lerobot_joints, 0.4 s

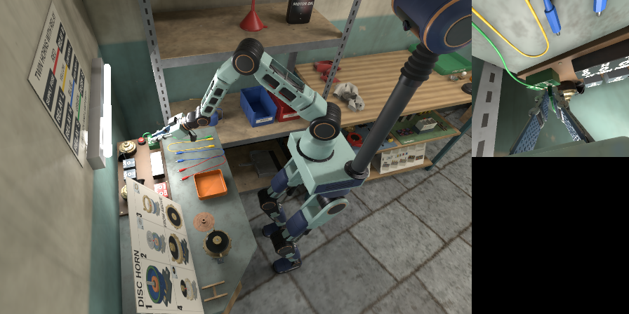R joints 28 52 -1 104 -19 -32 4, 667 -301 76, 78 -25 -57, 24 97 -9, 11. Torso joints 390. Base. Camera 532 658 1017, -17 -63 -76, -98 22 4
{"j1.pos": 28.2, "j2.pos": 51.8, "j3.pos": -1.1, "j4.pos": 104.1, "j5.pos": -18.8, "j6.pos": -32.0, "j7.pos": 4.2, "grip.pos": 8, "t1.pos": 389.8, "forward.pos": 0.0, "left.pos": 0.0, "turn_left.pos": 0.0}

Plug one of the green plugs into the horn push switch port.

{"j1.pos": 28.0, "j2.pos": 53.1, "j3.pos": -1.3, "j4.pos": 103.5, "j5.pos": -18.6, "j6.pos": -31.7, "j7.pos": 4.0, "grip.pos": 0, "t1.pos": 389.3, "forward.pos": 0.0, "left.pos": 0.2, "turn_left.pos": 0.0}
